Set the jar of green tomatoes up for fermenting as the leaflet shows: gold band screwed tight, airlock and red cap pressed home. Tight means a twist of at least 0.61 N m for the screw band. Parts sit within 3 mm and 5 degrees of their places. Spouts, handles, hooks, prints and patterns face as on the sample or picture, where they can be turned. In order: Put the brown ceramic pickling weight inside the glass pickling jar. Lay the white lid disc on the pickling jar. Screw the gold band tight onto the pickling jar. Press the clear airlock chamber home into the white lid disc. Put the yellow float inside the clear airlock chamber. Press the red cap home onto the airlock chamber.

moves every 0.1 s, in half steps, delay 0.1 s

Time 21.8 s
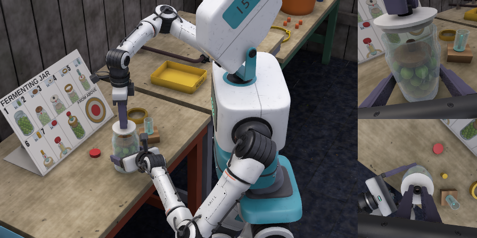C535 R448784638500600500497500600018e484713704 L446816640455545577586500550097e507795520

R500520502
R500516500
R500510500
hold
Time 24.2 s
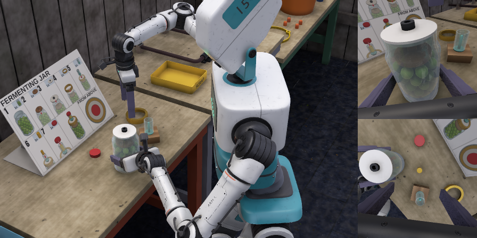C535 R450787672500600499467501594112e503720726 L446816640455545577587500550097e507795520

R505548586502470500500e548526535
R504550584502468500500e546522530
R504552582500468502500e541524524
R504556582500470500500
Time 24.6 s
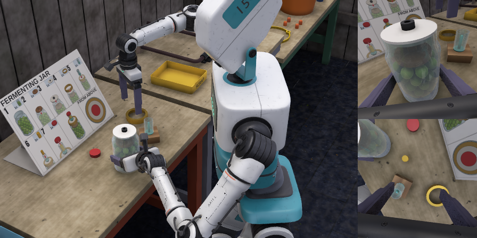C535 R451798691500600499445501584112e514726733 L446816640455545577587500550097e507795520

R504556580502470500500
R504560574502474502500
R504560568500478502500
R503556556500486500500
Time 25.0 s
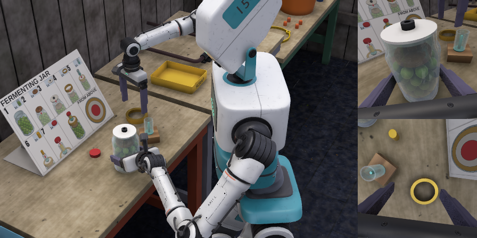C535 R452811708500600499429500571112e520731736 L446816640455545577587500550097e507795520

R502550540502494500500
R501536524
R501522510
R500510504
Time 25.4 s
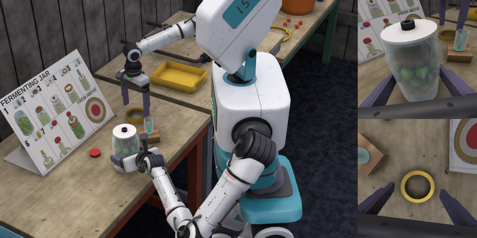C535 R452820714500600500427500569112e521733736 L446816640455545577587500550097e507795520

hold
hold
hold
R498508498
R498518498
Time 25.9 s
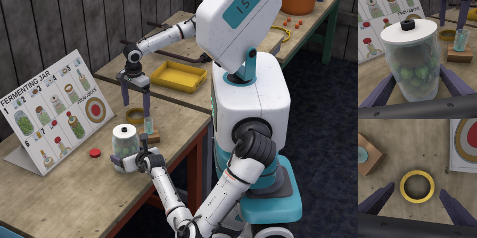C535 R452820714500600500428500569112e521733736 L446816640455545577587500550097e507795520

R500528500
R500532500
R500526500
R500516500
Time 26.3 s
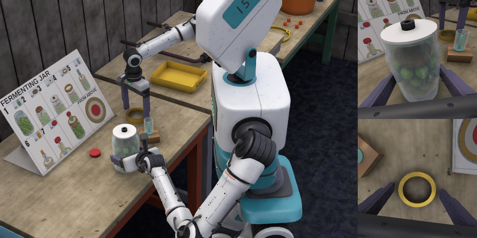C535 R452826714500600500428500569112e519735736 L446816640455545577587500550097e507795520

hold
hold
hold
R500500500500500500470
hold
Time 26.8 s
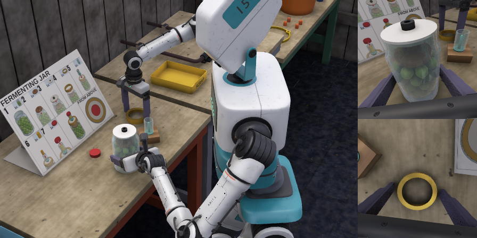C535 R452827714500600500428500569112e519735736 L446816640455545577587500550097e507795520

hold
hold
hold
hold
hold
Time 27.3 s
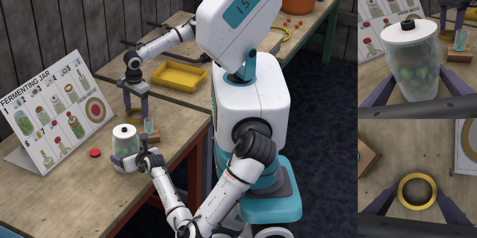C535 R452827714500600500428500569091e519735736 L446816640455545577587500550097e507795520

hold
hold
hold
R500486500
R500468498
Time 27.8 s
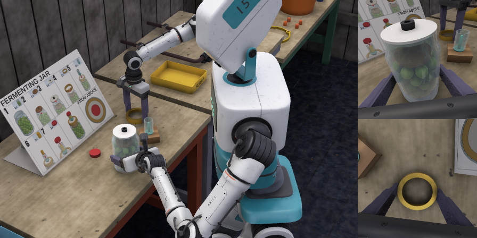C535 R452827714500600500428500569091e520735736 L446816640455545577587500550097e507795520

R499442488500496500500e510484501
R499422476500492500500e508480502
R498416460500486500500e494478496
R497420446500480498500
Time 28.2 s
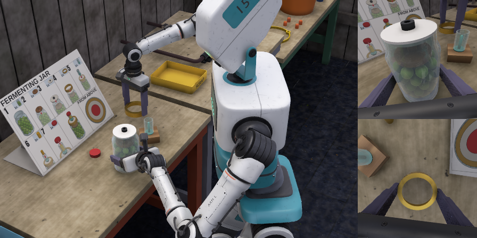C535 R452813710499600500425499566091e521731736 L446816641455545577587500550097e507795520

R497426436500474498500
R496434428500470498500
R496442422498470500500
R496446418498470500500
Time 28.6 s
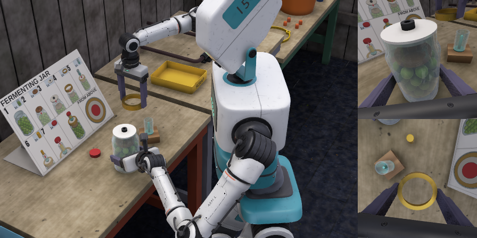C535 R451797695500600500413500549091e514726733 L446816641455545577587500550097e507795520

R495450414500470500500
R495456412500470500500e450468467
R495462410498470500500e450468463
R495464408498472500500e448470457
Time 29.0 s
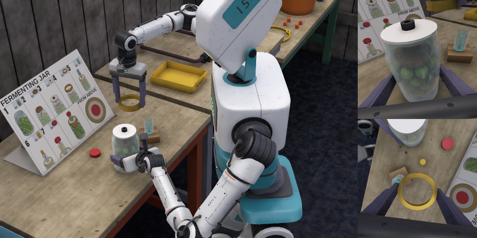C535 R450786676500600500404499527091e504720726 L446816641455545577587500550097e507795520

R495470406500472500500e445474451
R493474406500472500500e447476447
R495480406498474500500e449480443
R495486408498480500500e453484442
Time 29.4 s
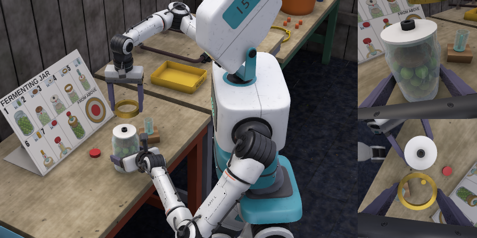C535 R449780655500600501400500506091e492714714 L446816641455545577587500550097e507795520

R496500422498488500500e459490446
R497512438498494500500
R498516462
R499516484
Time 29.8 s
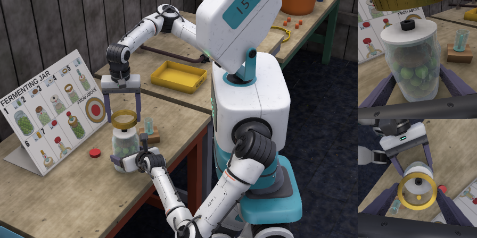C535 R448781639500600500400500497091e484713704 L446816641455545577587500550097e507795520

R500510496
hold
hold
R498506500
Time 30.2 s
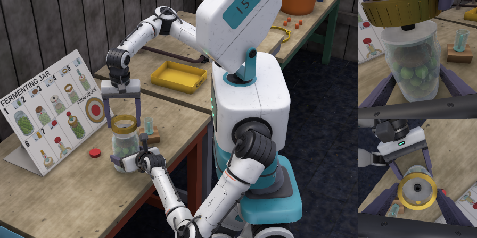C535 R448782638500600500400500497091e484714704 L446816641455545577587500550097e507795520

R498514500
R498518502
R500518502
R500518500
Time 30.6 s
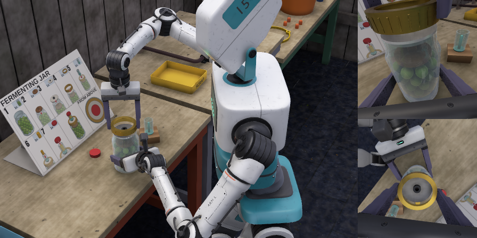C535 R448785638500600500400500497091e484716704 L446816641455545577587500550097e507795520

R500518500
R500518500
R500518500
R500512500
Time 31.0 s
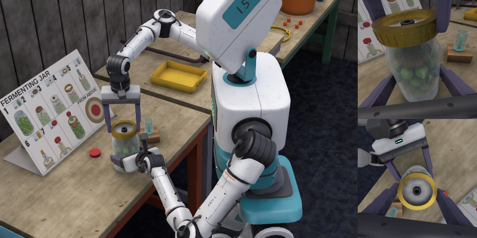C535 R448789638500600500400500497091e483717704 L446816641455545577586500550098e507795520

R500508500
hold
hold
R498508502500528500500
R498508502500558500500e500492496
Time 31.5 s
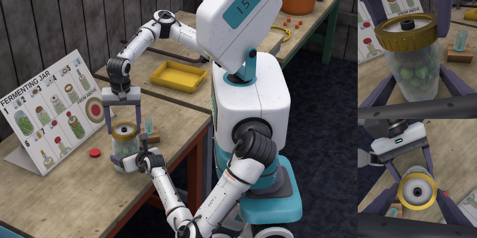C535 R448790638500600500400500500091e483718704 L446816640455545577586500550097e507795520

R498508502500584500500e502488498
R500508502500600500500e502490498
R500508502500606500500e500492496
R500506500500608500500e500492496
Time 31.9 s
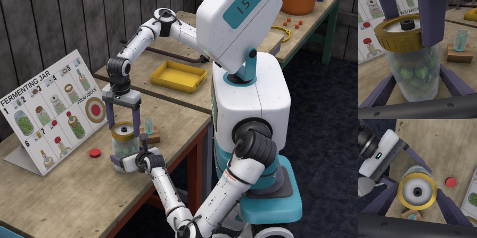C535 R448790638500600500421500561091e484715704 L446816641455545577587500550097e507795520

R500506500500608500500
R500506500500608500500e502490498
R498506500500608500500
R500506500500608500500e502486496
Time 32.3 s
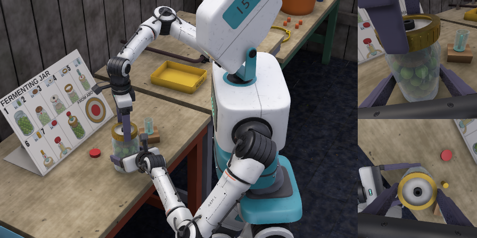C535 R448790638500600500491500600091e484713703 L446816641455545577587500550097e507795520

R500504500498608500500
R500504500498608500500
R500504500498608500500e504486496
R498504500498606500500
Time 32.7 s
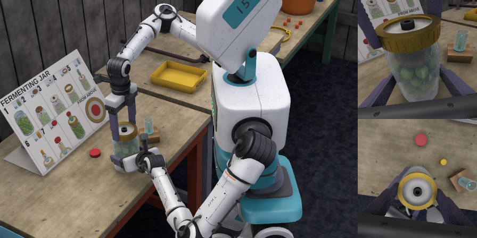C535 R448790638500600500566500575091e484709702 L446816641455545577587500550097e507795520

R498504500498608500500
R498502500498606500500e504482494
R498502500500588502500
R498502500500566502500
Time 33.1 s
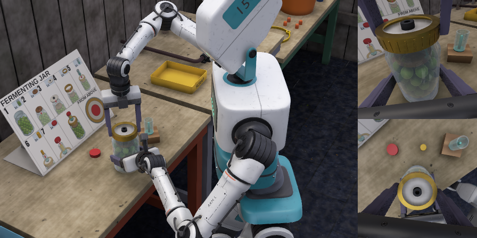C535 R448790638500600500600500506091e485706701 L446816641455545577587500550097e507795520

R498502500500538502500
hold
hold
R498502500500500502512
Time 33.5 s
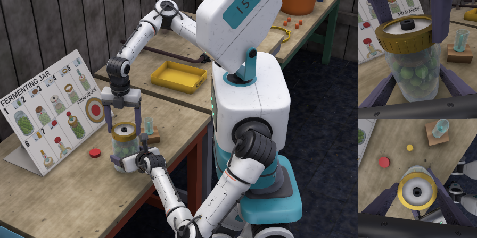C535 R448790638500600500598500482091e485705701 L446816641455545577587500550097e507795520

hold
hold
hold
hold
hold
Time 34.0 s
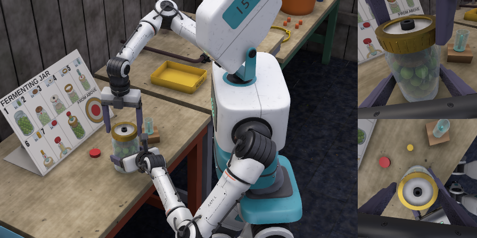C535 R448791638500600500598500482103e485706701 L446816641455545577586500550097e507795520

R500498500500496500500
R500498500500472500500
R500500500500444500500
R502500500500420500500e498510504
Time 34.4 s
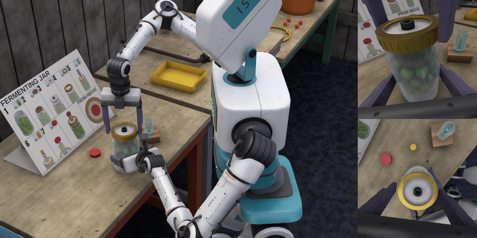C535 R448791638500600500600500504103e485707701 L446816641455545577586500550097e507795520

R500500500500404500500
R500500500500398500500
R500500502500396500500e498514506
R500500500500396500500
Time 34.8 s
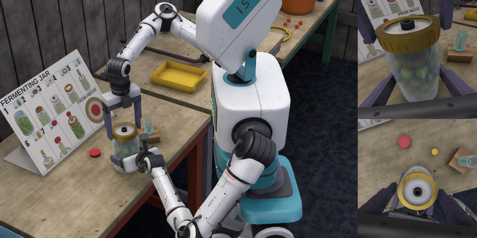C535 R448791638500600500569500572103e484710702 L446816641455545577586500550097e507795520

R500500500500396500500
R500500500500396500500e498510502
R500500500502396500500
R500500500502394500500
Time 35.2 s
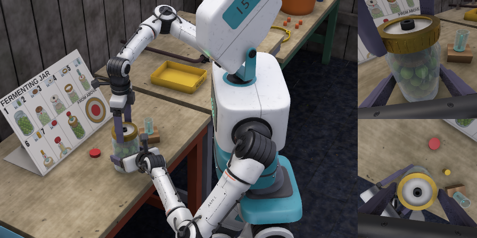C535 R448790638500600500497500600103e484713703 L446816641455545577586500550097e507796520

R500500500500394500500e498508502
R500500502500396500500
R500500500500396500500
R500500500500396500500
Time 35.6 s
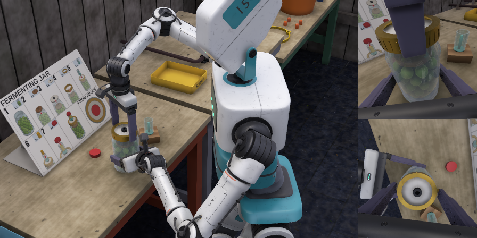C535 R448790638500600500425500566103e483716704 L446816641455545577586500550097e507795520

R500500500500396500500e500504502
R500500500500396500500
R500500500500396500500
R500500502500396500500
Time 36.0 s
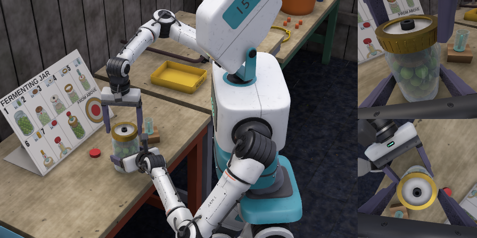C535 R448790638500600500400500493103e483718704 L446816640455545577586500550097e507795520

R500500500500396502500e500506502
R500500500500394502500
R500500500500394500500
R500500500500396500500e498508500
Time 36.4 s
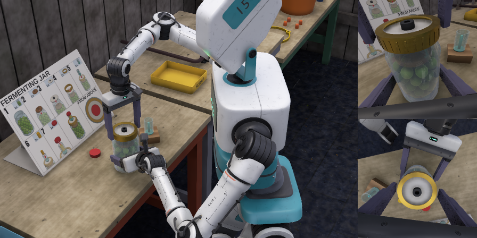C535 R448790638500600500436500423103e483720705 L446816640455545577586500550097e507795520

R500500500500396500500
R500500500500396500500e500504502
R500500500500396500500
R500500500500396500500
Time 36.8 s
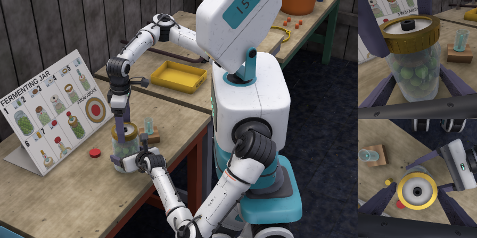C535 R448790638500600500511500401103e482722705 L446816640455545577586500550097e507795520

R500500500500398500500e500506502
R500500500500414500500
R500500500500434500500
R500500500500464500500
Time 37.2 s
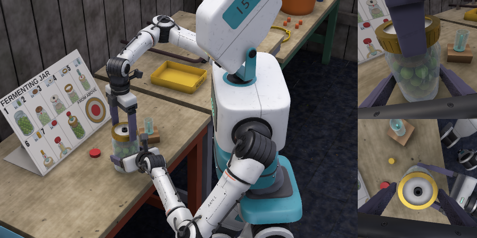C535 R448790638500600500570500428103e482723705 L446816640455545577586500550097e507795520

hold
hold
R500500500500500500480
hold
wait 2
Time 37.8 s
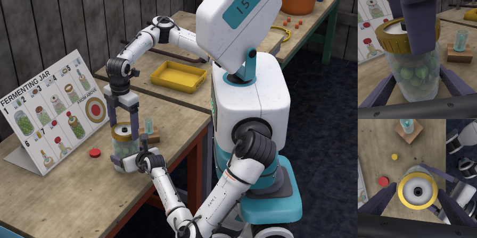C535 R448790638500600500573500432103e482723705 L446816640455545577586500550097e507795520

hold
hold
R500500502500504500500
R500500502500528500500
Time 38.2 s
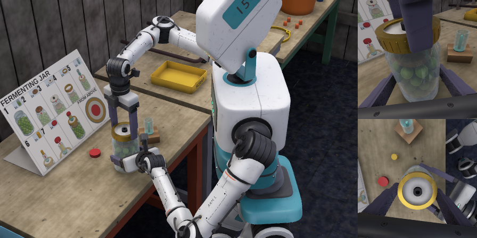C535 R448790638500600500573500431090e482723705 L446816641455545577586500550097e507795520

R500500502500556500490e502494502
R500502502500580500500
R500502500500596500500e502488500
R500502500500604500500
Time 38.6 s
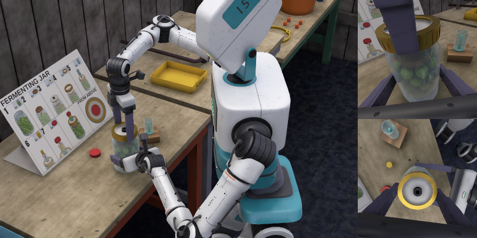C535 R448790638500600500533500406090e482722705 L446816641455545577587500550097e507795520

R500502500500604500500
R500502500500604500500
R500502500500604500500e502490500
R500502500500604500500
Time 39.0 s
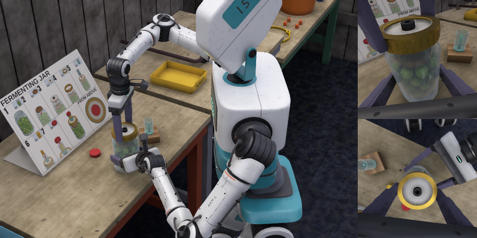C535 R448791638500600500455500411090e483720705 L446816640455545577587500550097e507795520

R500502500500606500500
R500502500500606500500e502488498
R500502500500604500500
R500502500500604500500
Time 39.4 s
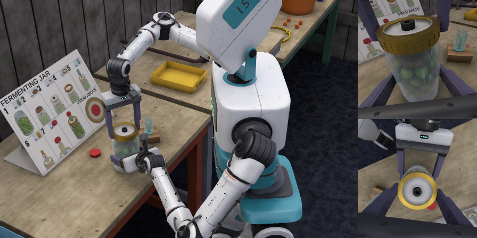C535 R448791638500600500404500470090e483718704 L446816640455545577587500550097e507795520

R498502500500604500500e500490496
R498502500500604500500
R498502500500606500500
R498502500500606500500e502486496
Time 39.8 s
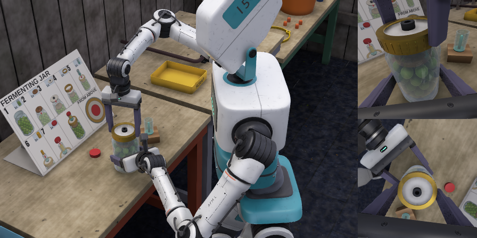C535 R448791638500600500412500548090e483717704 L446816641455545577587500550097e507795520

R498502500500604500500
R498502500500604500500
R498502500500606500500
R498502500500606500500e502486496
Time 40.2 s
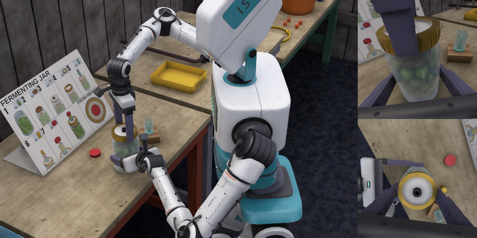C535 R448791638500600500473500596090e484714703 L446816641455545577587500550097e507795520

R498502500500604500500
R498504500500604500500
R498504500500606500500e502486496
R498504502500606500500
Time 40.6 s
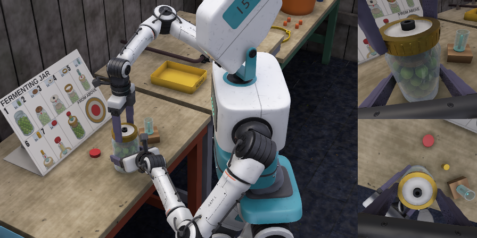C535 R448791638500600500551500586090e484711702 L446816641455545577587500550097e507795520

R498504502500602500500
R498504502500586500500e504488498
R498504502500568500500
R498504502500552500500
